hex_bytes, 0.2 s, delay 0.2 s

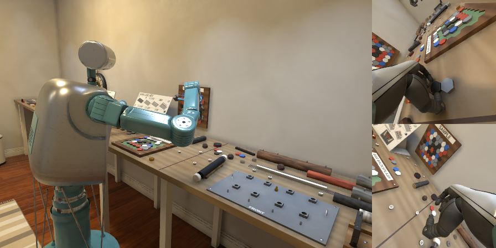R 64 257 1126, 2 100 4, 40 -4 91, 23, tips 17 21 106, 16 73 107, 6 44 74. L -365 443 1543, 4 100 -2, -93 4 36, 22, tips 17 -21 107, 17 -72 108, 7 -43 74. Base. Camera 446, 1 22 97, 100 -5 0

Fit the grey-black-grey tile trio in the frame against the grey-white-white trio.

800800800800800800C1C800800800800800800800800800800800800800800800D3780083D7F47F97F97F4800800800800800800
